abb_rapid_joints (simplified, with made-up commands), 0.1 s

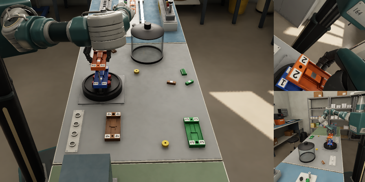R joints 114 49 -120 120 -44 77 76, 322 -112 172, 0 2 -100, -94 35 1, 53, tips 15 14 124, 24 81 125, 6 81 125, -10 43 56, -22 42 51. Torso joints 736. Base. Camera 106 -1089 832, 28 71 -65, 93 -37 0
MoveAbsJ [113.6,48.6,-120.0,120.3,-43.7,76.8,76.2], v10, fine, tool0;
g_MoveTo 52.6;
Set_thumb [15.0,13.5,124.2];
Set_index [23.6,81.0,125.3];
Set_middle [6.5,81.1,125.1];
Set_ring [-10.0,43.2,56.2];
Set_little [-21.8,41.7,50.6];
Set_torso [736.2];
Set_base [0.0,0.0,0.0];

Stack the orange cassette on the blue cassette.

MoveAbsJ [111.7,48.3,-120.7,120.2,-45.5,75.3,75.6], v100, fine, tool0;
g_MoveTo 37.7;
Set_thumb [16.2,35.2,120.3];
Set_index [22.6,69.6,124.2];
Set_middle [6.2,69.7,122.9];
Set_ring [-10.2,43.4,56.2];
Set_little [-21.0,40.9,51.1];
Set_base [-0.1,0.1,0.0];
